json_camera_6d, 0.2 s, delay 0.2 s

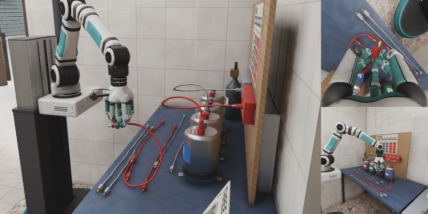R -152 62 1165, -1 96 29, 41 -26 87, 11, tips 0 -19 147, 14 3 144, 3 7 140, -6 12 144, -12 -7 144. Base. Camera 635, 0 -96 -29
{"arm": {"position": [-0.152, 0.062, 1.165], "rotation": [-0.914, -0.122, 0.387, 0.406, -0.263, 0.875], "gripper": 0.011, "thumb": [0.000, -0.019, 0.147], "index": [0.014, 0.003, 0.144], "middle": [0.003, 0.007, 0.140], "ring": [-0.006, 0.012, 0.144], "little": [-0.012, -0.007, 0.144]}, "base": [0.000, 0.000, 0.000]}

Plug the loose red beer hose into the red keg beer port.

{"arm": {"position": [-0.152, -0.015, 1.205], "rotation": [-0.651, -0.224, 0.725, 0.759, -0.182, 0.625], "gripper": 0.000, "thumb": [0.000, -0.001, 0.137], "index": [-0.006, 0.002, 0.131], "middle": [-0.003, -0.004, 0.133], "ring": [0.003, -0.004, 0.132], "little": [0.004, 0.002, 0.132]}, "base": [0.000, 0.000, 0.000]}
